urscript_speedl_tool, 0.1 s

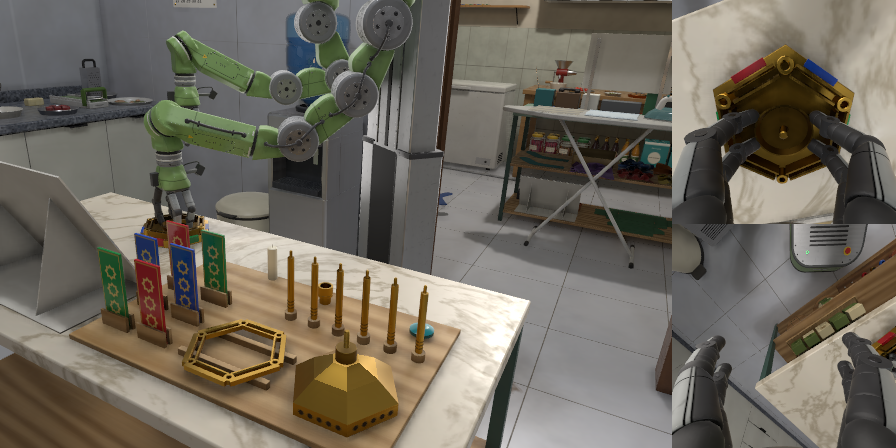R -431 314 1536, 0 100 0, 43 0 -90, 126, tips 18 -74 147, 18 74 147, -18 74 147, -18 -74 147. L -384 460 1194, 1 100 0, 68 -1 -73, 55, tips 19 35 146, 18 -36 146, -18 -35 146, -18 36 146. Base. Camera 1315, 1 35 94, 100 -3 0

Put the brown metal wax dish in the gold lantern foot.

speedl(in_tool([0.000, 0.000, 0.000, 0.00, 0.00, 0.00]), a=5) # right
rq_move(0) # right
set_thumb([0.000, 0.000, 0.000]) # right
set_index([0.000, 0.000, 0.000]) # right
set_middle([0.000, 0.000, 0.000]) # right
set_ring([0.000, 0.000, 0.000]) # right
speedl(in_tool([-0.001, 0.002, -0.012, 0.00, 0.00, 0.00]), a=5) # left
rq_move(133) # left
set_thumb([0.000, 0.020, 0.000]) # left
set_index([0.000, -0.025, 0.000]) # left
set_middle([0.000, -0.020, 0.000]) # left
set_ring([0.000, 0.025, 0.000]) # left
set_base([0.000, 0.000, 0.00])
